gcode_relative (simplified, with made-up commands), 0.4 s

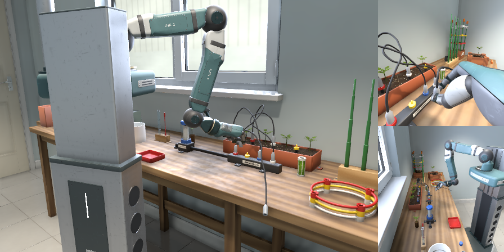R 337 -364 130, 66 -19 -73, -8 -98 18, 2, tips 17 34 124, 16 57 125, 7 45 63. Base. Camera -791 -603 459, 90 37 -22, 37 -93 -2

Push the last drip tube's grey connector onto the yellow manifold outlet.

G91 G1 X67.5 Y-11.1 Z-16.9 A1.0 B-1.5 C4.7 S0.0
M100 (thumb) 1.0 3.2 -1.9
M100 (index) 1.0 -3.3 -2.1
